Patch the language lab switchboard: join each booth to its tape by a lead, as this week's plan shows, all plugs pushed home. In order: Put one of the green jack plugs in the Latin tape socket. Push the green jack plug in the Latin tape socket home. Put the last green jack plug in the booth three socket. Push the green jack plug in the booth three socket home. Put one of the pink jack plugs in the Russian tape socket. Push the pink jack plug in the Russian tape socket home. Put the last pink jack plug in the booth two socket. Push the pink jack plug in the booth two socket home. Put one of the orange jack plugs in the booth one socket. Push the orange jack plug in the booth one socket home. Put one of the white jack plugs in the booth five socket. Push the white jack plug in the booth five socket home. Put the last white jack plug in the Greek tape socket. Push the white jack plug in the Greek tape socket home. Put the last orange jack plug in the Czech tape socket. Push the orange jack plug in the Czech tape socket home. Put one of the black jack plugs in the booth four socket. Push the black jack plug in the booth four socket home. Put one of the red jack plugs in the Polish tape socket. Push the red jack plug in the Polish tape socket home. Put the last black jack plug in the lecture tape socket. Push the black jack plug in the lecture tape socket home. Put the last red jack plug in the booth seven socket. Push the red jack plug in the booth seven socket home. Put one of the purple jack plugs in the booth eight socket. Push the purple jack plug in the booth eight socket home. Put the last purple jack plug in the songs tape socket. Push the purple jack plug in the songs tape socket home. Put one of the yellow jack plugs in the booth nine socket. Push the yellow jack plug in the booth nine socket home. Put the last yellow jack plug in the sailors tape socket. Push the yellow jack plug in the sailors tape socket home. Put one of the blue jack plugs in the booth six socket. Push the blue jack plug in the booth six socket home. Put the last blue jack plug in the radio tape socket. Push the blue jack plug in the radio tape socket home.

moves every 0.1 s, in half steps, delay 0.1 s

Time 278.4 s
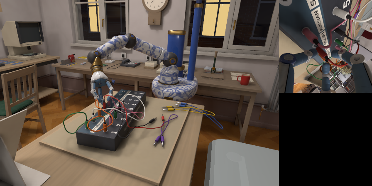C521 R461588452528568432526427437032t500473646i520511647m481511647e486530563

Ri492495500m508495500
Ri489494499m511494499
Ri489494498m512493498
Ri489494497m510494497
hold
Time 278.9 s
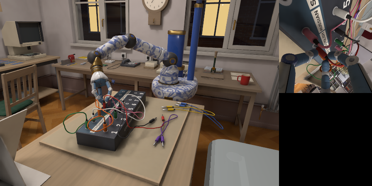C521 R461588452528568432526427437018t500473646i511506646m490506646e486530563

Ri488493496m509495496
Ri486493495m514494494
Ri485494493m517494491
Ri482493490m519495490
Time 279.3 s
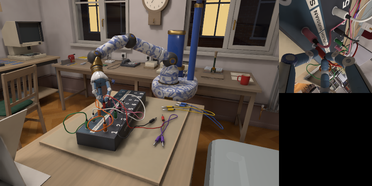C521 R461588452528568432526426437014t500473646i508503647m491503647e486530563

Ri480494487m521495487
Ri479495487m522497487
hold
hold
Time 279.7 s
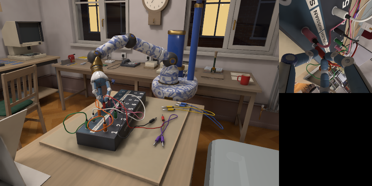C521 R461588452528568432526426437013t500473646i508502646m492502646e486530563

R499510498
R501516497
R502520496
R502524496i493498495m507498495
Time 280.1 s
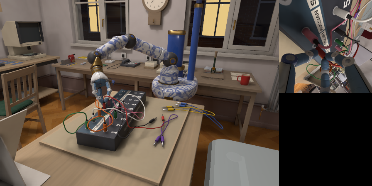C521 R461589452528568432526426438014t500473646i508504647m492504646e486531563

R501526497503500501500i490495493m511496493
R502530496i487493491m514492490
R502530496i483488488m516489489
R501532494i485488489m515488490
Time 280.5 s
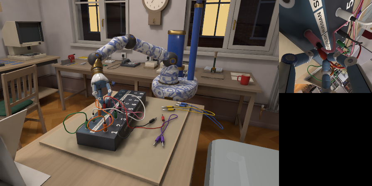C521 R461591452528568432526426437016t500473646i509506645m492505645e486532563

Ri485490491m514490492
R501518497
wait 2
R502522496
R502524496
hold
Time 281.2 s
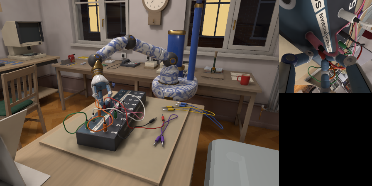C521 R461592452527567431526426438015t500473646i509504645m492504645e485533562

hold
R499506498t500505500i513508502m487509502
R498492501i515509502m485510502
R500488500i516510501m483511501
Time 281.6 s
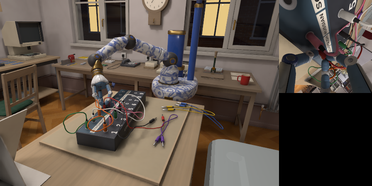C521 R461592452528568432526427437023t500477646i516508646m485509646e485532562

R501486502i507505501m493504501
R497490507i499500500m500499500
R493488514m504498500
R489476527m503498500
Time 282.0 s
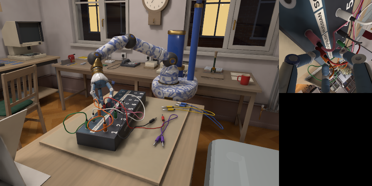C521 R460589454528568432526427437031t500478647i521512647m479512647e486530564

R486464536i498499500
R483460540
R485462539
R491476523
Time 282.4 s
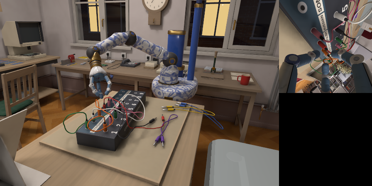C521 R457581462527568432526427437029t500478647i519511647m480511647e487526570

hold
hold
hold
R496492508t500502500i498499500m502499500
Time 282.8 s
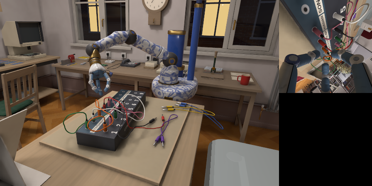C521 R457580463528568432526427437029t500478647i519511647m480511647e487525570

R494484516t500504499i495497498m505497498
R489474527t500501500i499499500m501499500
R489466534500498500500
R495466532499496506500m499501501
